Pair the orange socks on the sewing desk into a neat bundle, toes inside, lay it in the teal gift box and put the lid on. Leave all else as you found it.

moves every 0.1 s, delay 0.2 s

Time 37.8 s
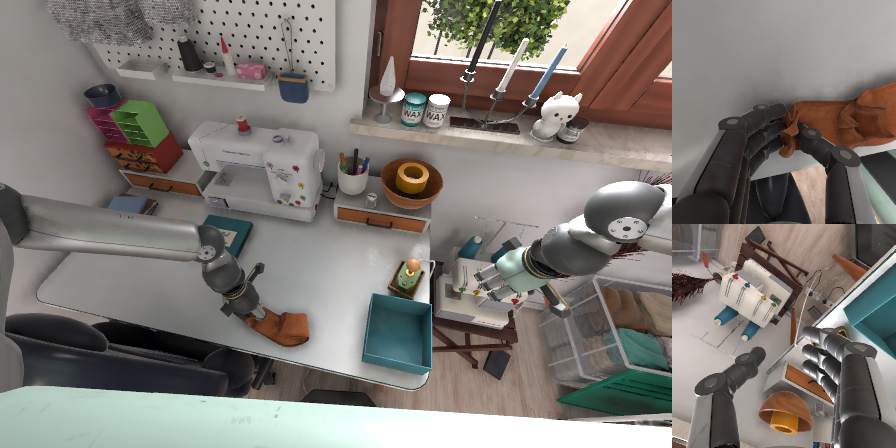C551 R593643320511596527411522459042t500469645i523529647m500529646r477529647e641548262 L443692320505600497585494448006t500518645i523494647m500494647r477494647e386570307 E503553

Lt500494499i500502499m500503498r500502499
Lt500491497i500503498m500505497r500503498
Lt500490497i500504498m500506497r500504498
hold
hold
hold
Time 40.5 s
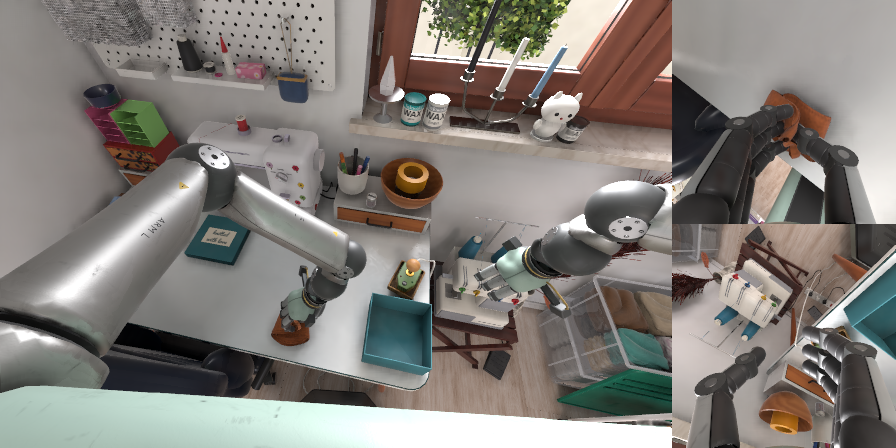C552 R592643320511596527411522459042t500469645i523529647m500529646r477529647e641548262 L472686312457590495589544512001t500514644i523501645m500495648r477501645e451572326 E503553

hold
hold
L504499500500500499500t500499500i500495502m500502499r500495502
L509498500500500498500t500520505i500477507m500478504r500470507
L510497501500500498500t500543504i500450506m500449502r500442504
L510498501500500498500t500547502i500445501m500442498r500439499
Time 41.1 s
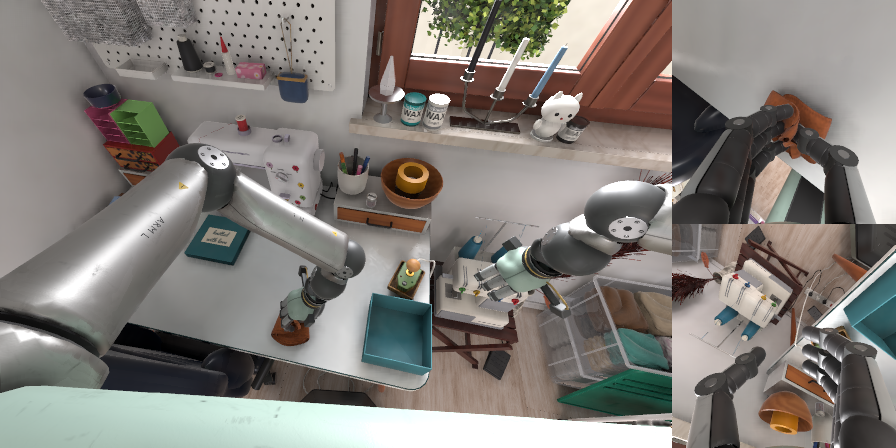C552 R592643320511596527411522459042t500469645i523529647m500529646r477529647e641548262 L472687313457590495589543512001t500514644i523500645m500494648r477501645e451572326 E503553

L510498501t500540498i500458498
L510497500501500498500t500526496i500476496m500477495r500477495
L510494500501500495500t500516496i500484496
L509490501501500491500
L508483501502500486500
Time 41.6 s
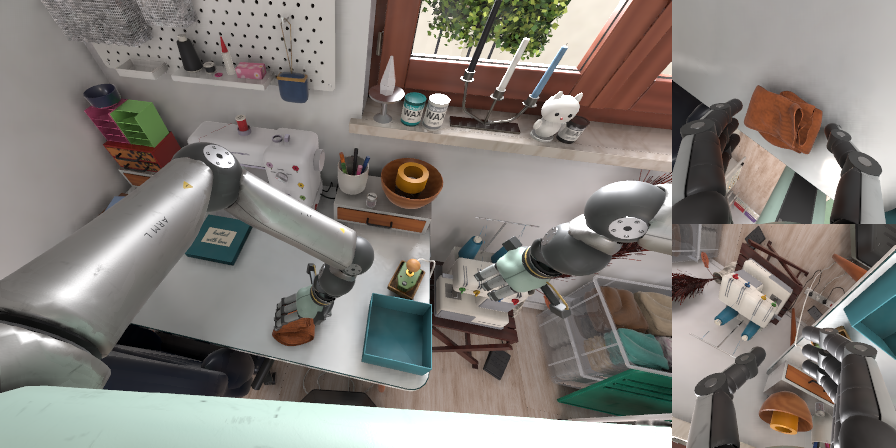C552 R592643320511596527411522459042t500469645i523529647m500529646r477529647e641548262 L478686313460592495591540512108t500562647i523442650m500436648r477436648e453572326 E503553

L503478500503500482500
L490478497502500482500t500501500
L478482496502500483500
L474487495502500486500
L475491495501500491500
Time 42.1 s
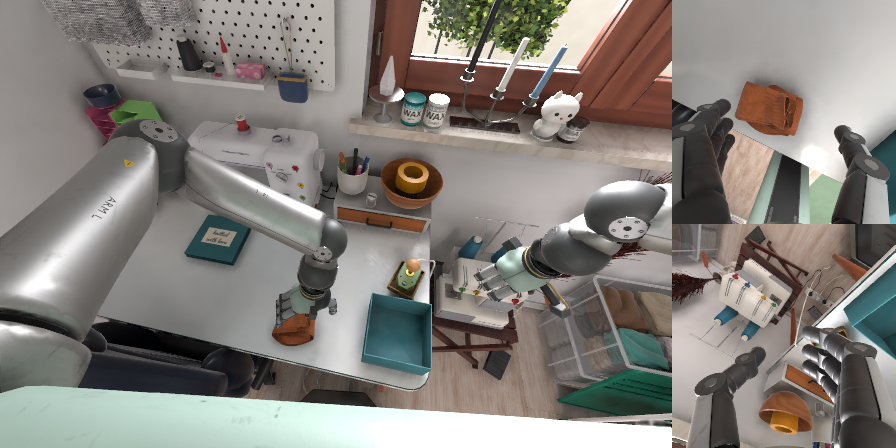C552 R592643320511596527411522459042t500469645i523529647m500529646r477529647e641548262 L481677314485599498598515513119t500570645i523432647m500433647r477432647e433563328 E503553

L486495497500500495500
hold
hold
L499500499
L498501498t500501500i500498500m500498500r500498500
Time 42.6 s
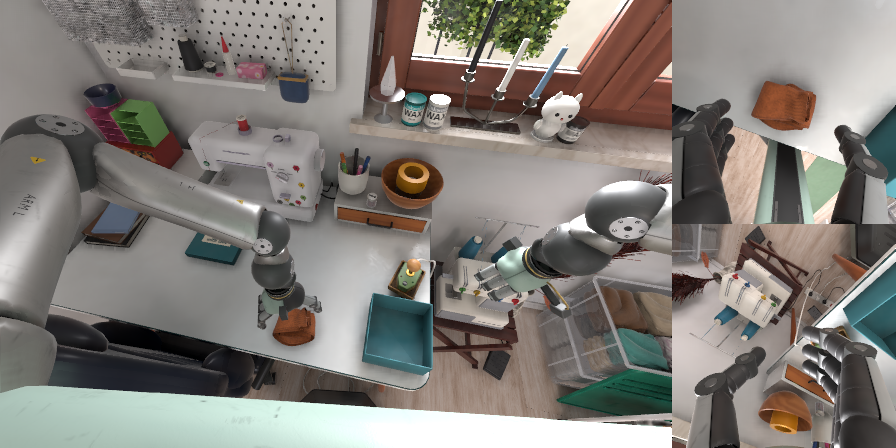C552 R593643320511596527411522459042t500469645i523529647m500529646r477529647e642548262 L473673313500600500599500513119t500570645i523432647m500433647r477432647e412560323 E503553

L499510497500500501500t500502500i500497500m500497500r500497500
L500519495
L500522496500500501500
L500522497500500501500
L500522498
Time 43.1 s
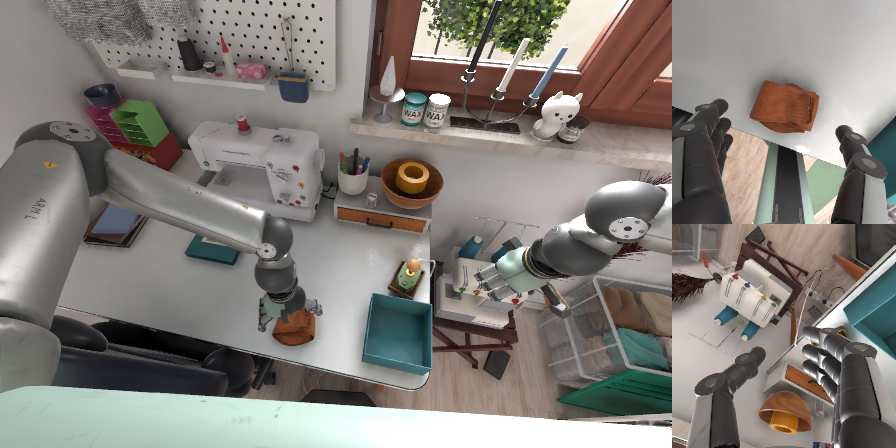C552 R593643320511596527411522459042t500469645i523529647m500529646r477529647e641548262 L473677312499600500599501513124t500572645i523429647m500430647r477429647e413563323 E503553

L499521499
L499520499
L499517499e497518495
L499510499e495514495
Le498505498
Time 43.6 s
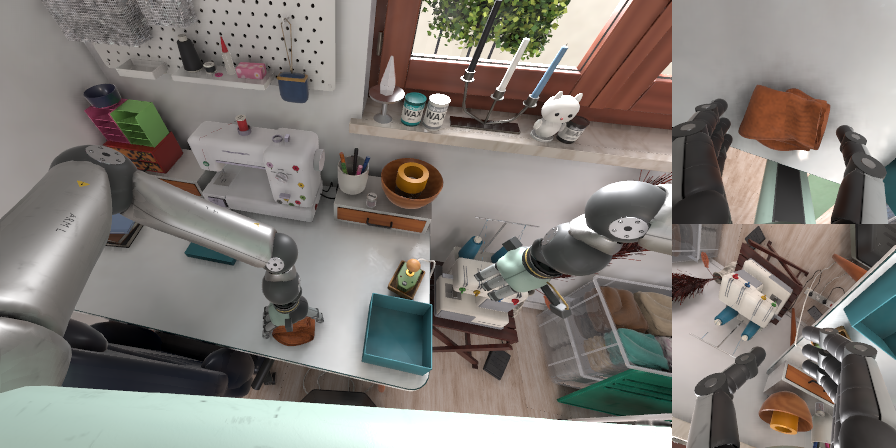C552 R592643320511596527411522459042t500469645i523529647m500529646r477529647e641548262 L473689311498600500599502513125t500572645i523429647m500430647r477429647e416572323 E503553

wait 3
Lt500497500i500502500m500501500r500501500
Lt500494500i500505500m500505500r500505500
Lt500491500i500508500m500508500r500508500
Lt500489500i500510500m500510500r500510500
Lt500491500i500511500m500510500r500511500
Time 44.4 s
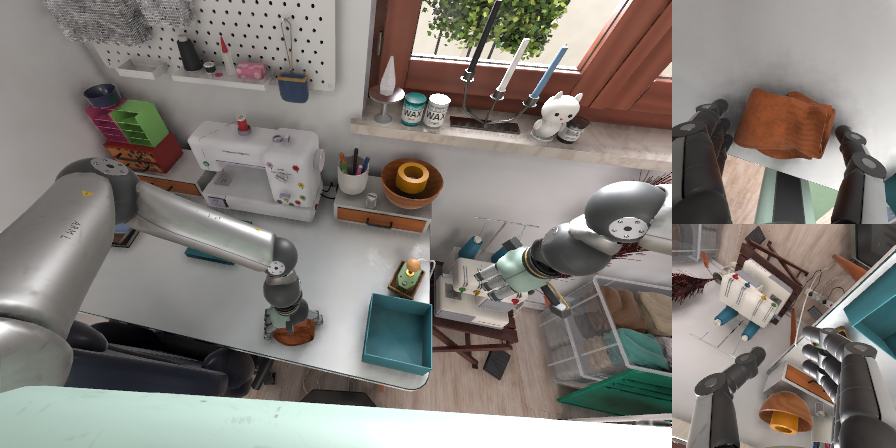C552 R592643320511596527411522459042t500469645i523529647m500529646r477529647e641548262 L473692311498600500599502513120t500569645i523432647m500431647r477431647e415575322 E503553

Lt500493500i500511500m500511500r500511500
Lt500495500i500511500m500511500r500511500
Lt500495500i500511500m500511500r500511500
L499500499t500494500i500512500m500511500r500511500
Lt500492500i500512500m500511500r500511500
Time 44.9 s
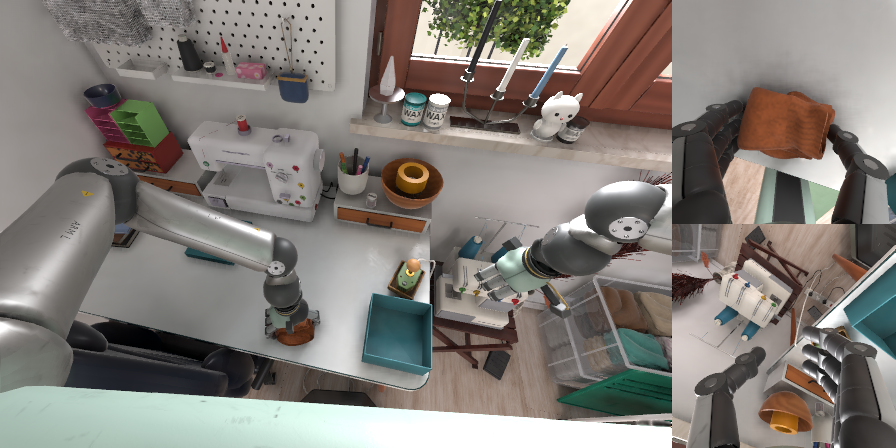C552 R592643320511596527411522459042t500469645i523529647m500529646r477529647e641548262 L473692311498600500599502513093t500558645i523447647m500447647r477447647e415575322 E503553

L499501500t500491500i500512500m500511500r500511500
Lt500490500i500512500m500511500r500512500
Lt500490500i500512500m500512500r500512500
L500500499t500490500i500512500m500512500r500512500
Lt500490500i500512500m500512500r500512500
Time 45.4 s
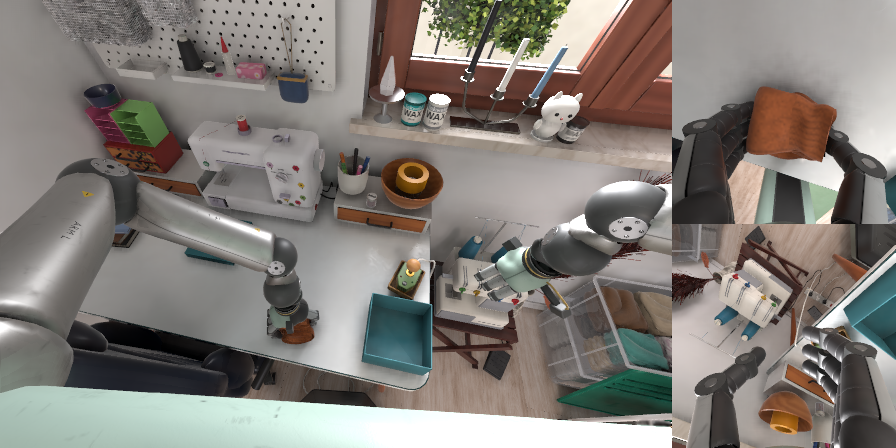C552 R592643320511596527411522459042t500469645i523529647m500529646r477529647e641548262 L473692311498600500599502513068t500549645i523464647m500462647r477463647e415575322 E503553

Lt500490500i500506500m500506500r500506500
Lt500488500i500505500m500506500r500506500
L498501499t500488500
Lt500487500
L498500499t500498499i500502499m500502499r500502499
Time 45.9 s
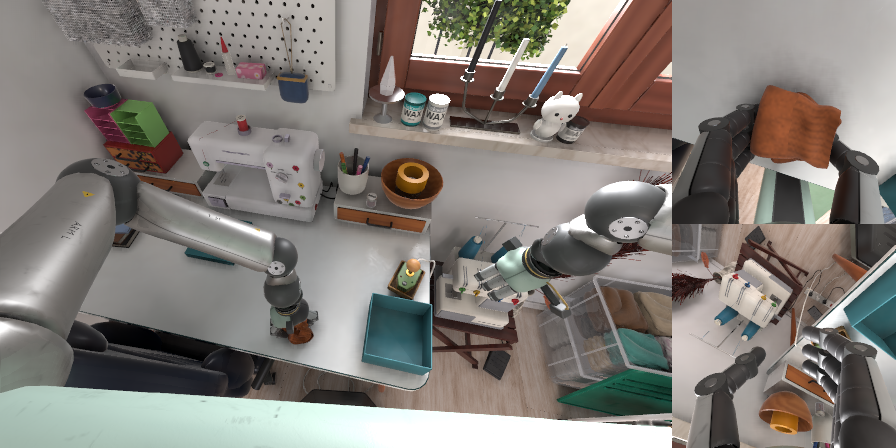C552 R592643320511596527411522459042t500469645i523529647m500529646r477529647e641548262 L473692311498600500599502513044t500537646i523477647m500476647r477476647e415575322 E503553

Lt500495498i500505499m500505499r500505499
Lt500493497i500507498m500508498r500507498
Lt500491498i500507499r500507499
hold
Lt500494499i500504500m500504500r500504500
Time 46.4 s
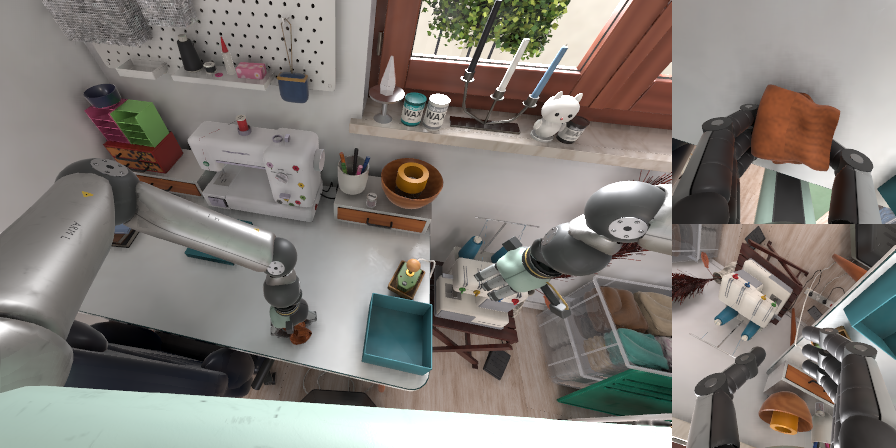C552 R592643320511596527411522459042t500469645i523529647m500529646r477529647e641548262 L473692311498600500599502513029t500528644i523482646m500481646r477481646e415575321 E503553

L499500499
Lt500498500
L499501499t500499500
Lt500500501i500501500
Lt500501500m500501500
Lr500500501
Lt500501500
L500500499t500501501i500500501
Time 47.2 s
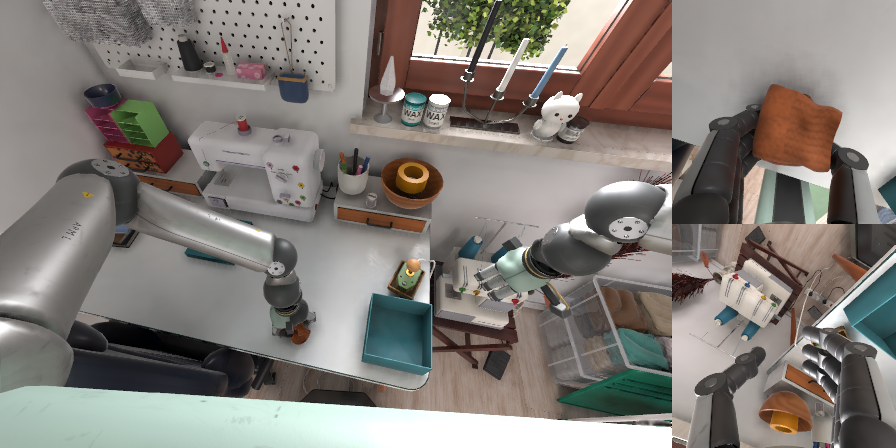C552 R593643320511596527411522459042t500469645i523529647m500529646r477529647e641548262 L472693311498600500599502513021t500524644i523487646m500485646r477486646e415576322 E503553

Lm500501500
Lt500501501
hold
hold
L499500499
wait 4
L500488499
L500476499500500499500
L501469500
L503469499500497499500
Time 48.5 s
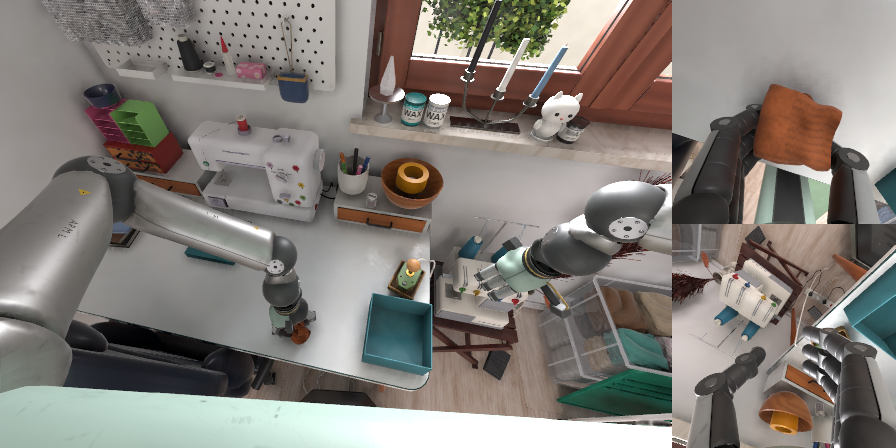C552 R593643320511596527411522459042t500469645i523529647m500529646r477529647e641548262 L473689311498600500599502513023t500526645i523486647m500485647r477486647e415574322 E503553

L510473498500485499500
L518478497500471499500
L525481497500461499500
L529482497500457499500e522499507
L530482496500456499500
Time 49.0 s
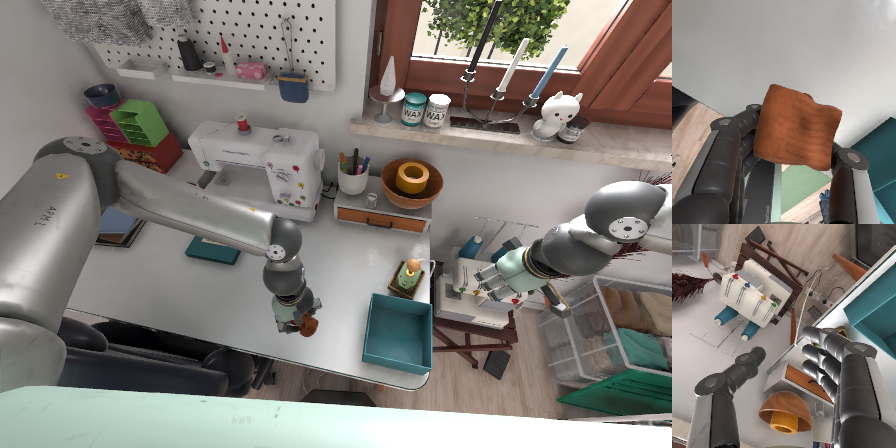C552 R593643320511596527411522459042t500469645i523529647m500529646r477529647e641548262 L479675310501600500591499542023t500526645i523487647m500485647r477486647e414568323 E503553

L531482496501455499500
L530483495501455499500e532489508
L530483495500455499500e537480508
L532485496500455499500e538482506
L536489495500454499500e545484503
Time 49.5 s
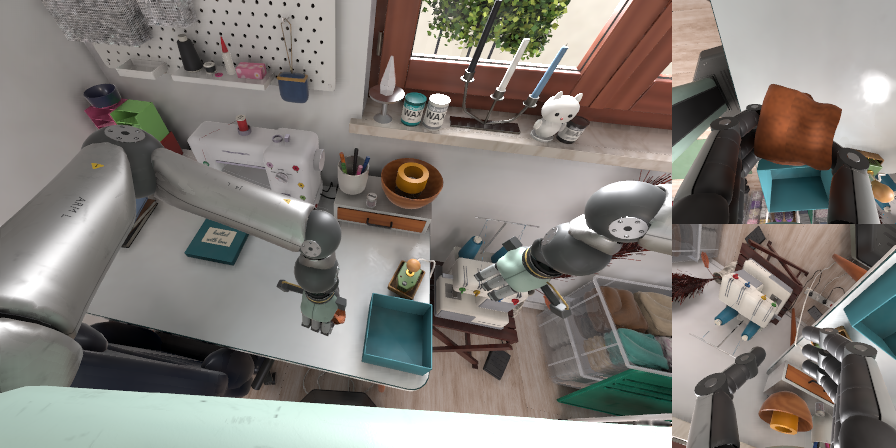C552 R592643320511596527411522459042t500469645i523529647m500529646r477529647e641548262 L496665308502600502530498595023t500526645i523487647m500485647r477486647e428566327 E503553

L539494495500456500500e547493500
L542498495500455500500e549495497
L543501494499455500500e547501494
L543501495499456500500e545503491
L543502494499456500500e543504489
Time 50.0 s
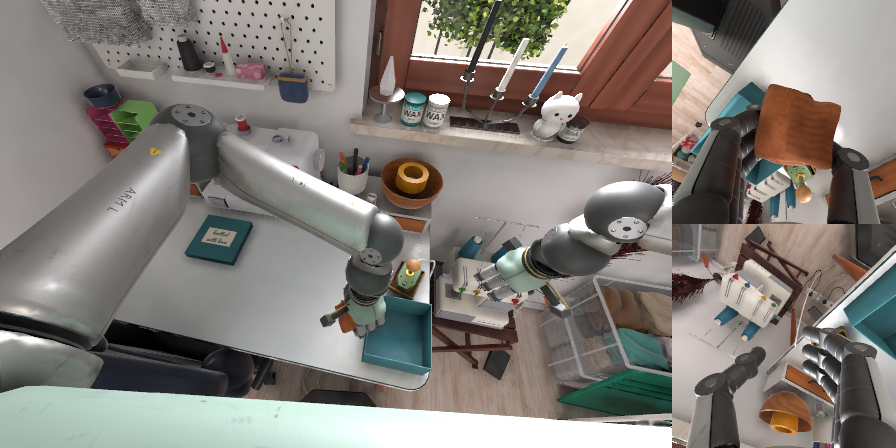C552 R592643320511596527411522459042t500469645i523529647m500529646r477529647e641548262 L517662306500600503447498585023t500526645i523487647m500485647r477486647e452559328 E503553

L541501495499458499500e538509488
L532501495500467499500e525513490
L522500496500477499500e519508492
L511500498500487499500e511506495
Le502502499
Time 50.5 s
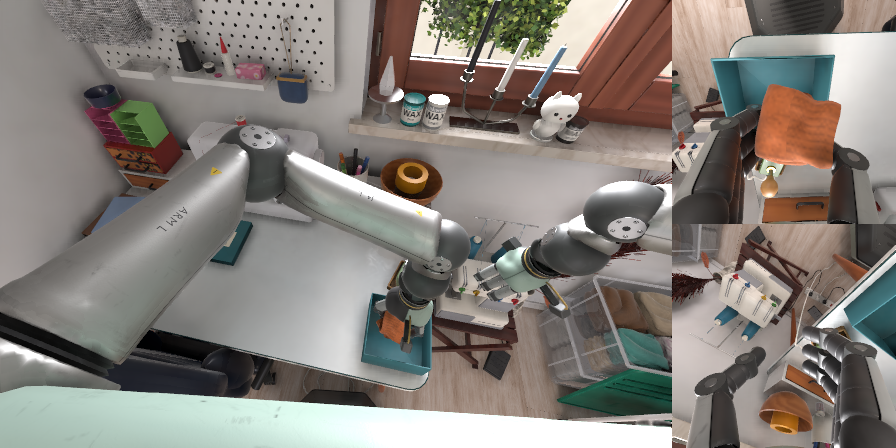C552 R592643320511596527411522459042t500469645i523529647m500529646r477529647e640547262 L538663303499600500404499528022t500526645i523487647m500485647r477486647e473563322 E503553

hold
hold
hold
hold
hold
hold
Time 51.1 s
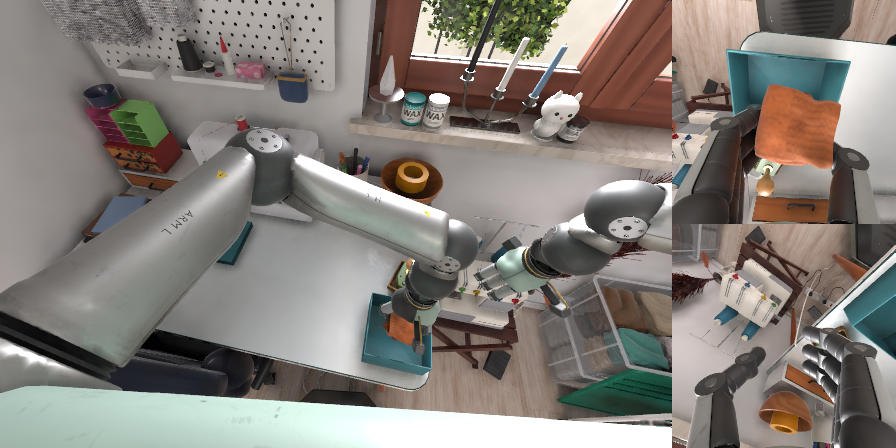C552 R592643320511596527411522459042t500469645i523529647m500529646r477529647e641547262 L540663303500600500402500521022t500526645i523487647m500485647r477486647e475563321 E503553

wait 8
L499509499
L498519498500501500500
L498524498
L498527499
L498527499
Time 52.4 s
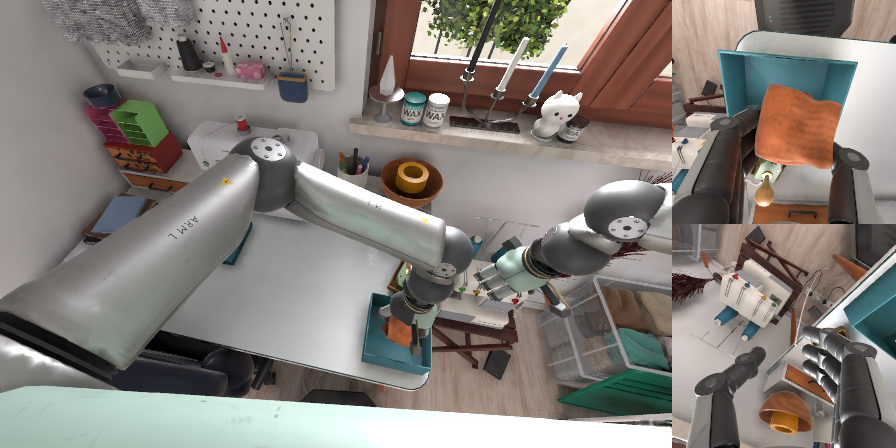C552 R592643320511596527411522459042t500469645i523529647m500529646r477529647e641548262 L540668303500600500402500522022t500526645i523487647m500485647r477486647e475566320 E503553

L499526499
L499526499
L499526498e501525492
L498524498e500525492
L498519499
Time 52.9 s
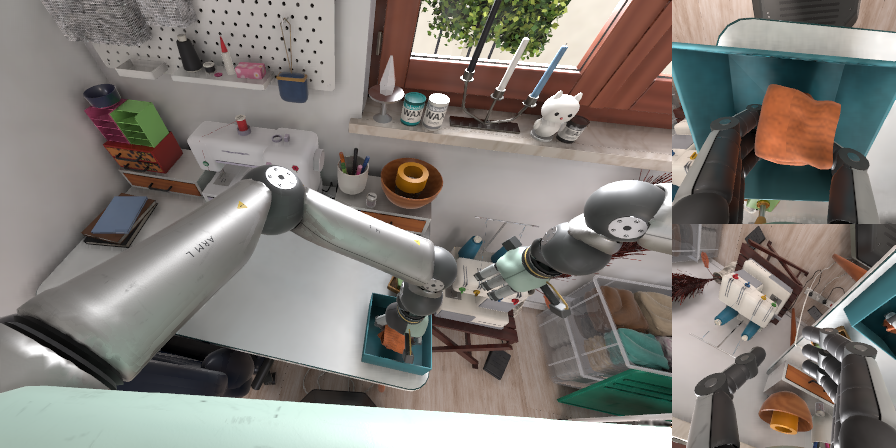C552 R592643320511596527411522459042t500469645i523529647m500529646r477529647e641548262 L540684303499600500402499522022t500526645i523487647m500485647r477486647e477575318 E503553

L499510500
hold
L499499499
hold
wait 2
Lt500506501i500491501m500492501r500491501
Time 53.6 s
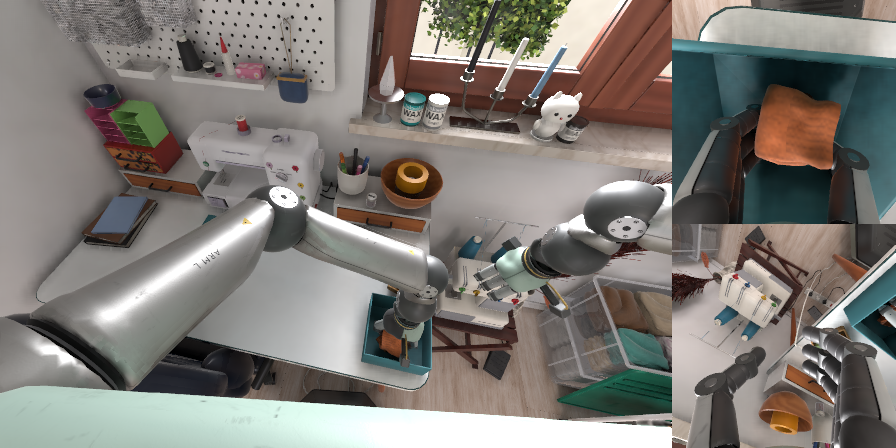C552 R592643320511596527411522459042t500469645i523529647m500529646r477529647e641548262 L540691303500600500402500522022t500526645i523487647m500485647r477486647e476583315 E503553

Lt500518501i500480502m500475502r500480502
Lt500526500i500465500m500468501r500464500
Lt500523499
Li500478498m500481498
Lm500490498r500491498
Li500495499r500496499
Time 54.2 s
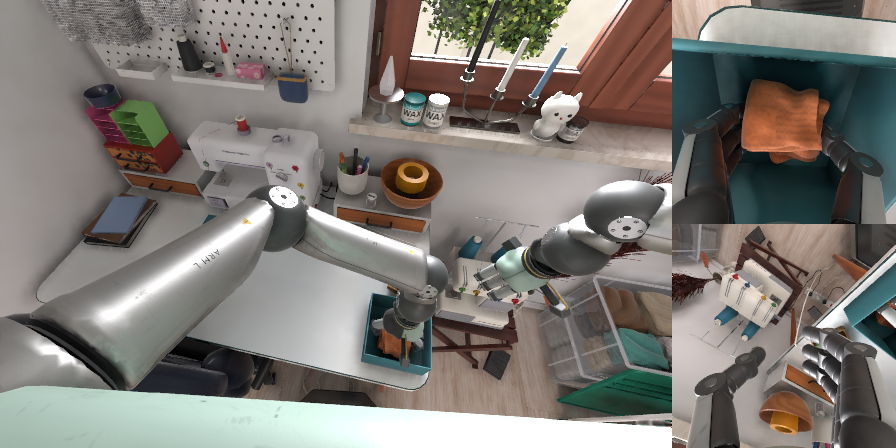C552 R592643320511596527411522459042t500469645i523529647m500529646r477529647e641548262 L540691303500600500402500522075t500548646i523455648m500456648r477454648e476583315 E503553

hold
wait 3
L499498499
L499493499
L499488499
L499485499
